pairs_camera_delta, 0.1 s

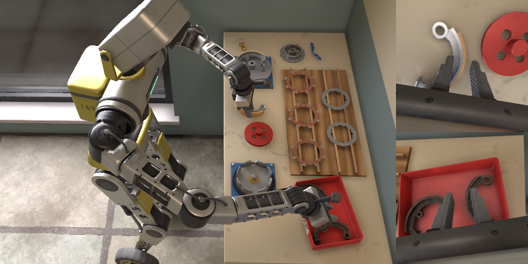R 409 249 1446, 67 29 69, 23 80 -56, 27. L 193 -78 1751, 26 59 77, -21 81 -55, 27. Base. Camera 1435, -2 -57 -82

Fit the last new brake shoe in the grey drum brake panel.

R: position x=+0 y=-7 z=-10 rotation rx=+0.1 ry=-0.1 rz=+0.0 | L: position x=+1 y=+1 z=+1 rotation rx=+0.0 ry=+0.1 rz=+0.0 | base forward=+0 left=+0 turn_left=+0.0
